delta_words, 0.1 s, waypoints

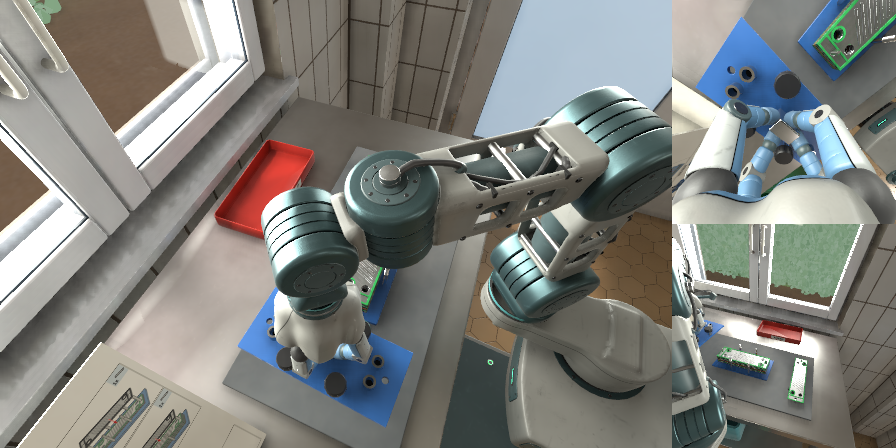R -27 516 166, 0 100 0, 89 0 -45, 25, tips 0 -21 155, 13 0 157, 0 23 156, -13 0 157. Base. Camera 1570, -1 81 59, 100 2 0

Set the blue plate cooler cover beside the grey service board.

R left 2 down 13 near 6 ccw 3 close 15t500524486i461500468m500460471r540500467 B501500500
